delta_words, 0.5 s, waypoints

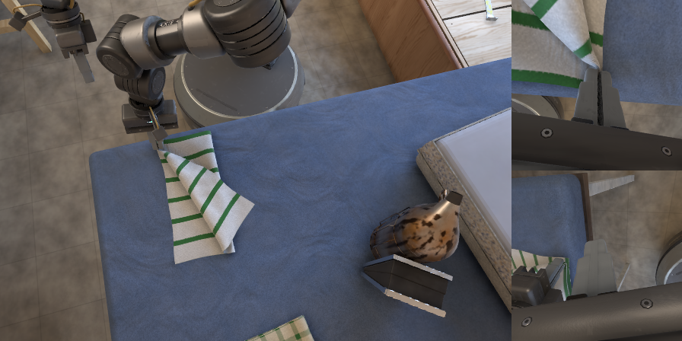R -349 681 469, 7 91 -41, -40 40 83, 0. L -207 782 353, -4 97 -22, -98 -8 -19, 2. Camera 803, 3 94 34, 100 -4 0

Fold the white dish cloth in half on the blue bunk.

R right 0 open 1 L right 0 open 29
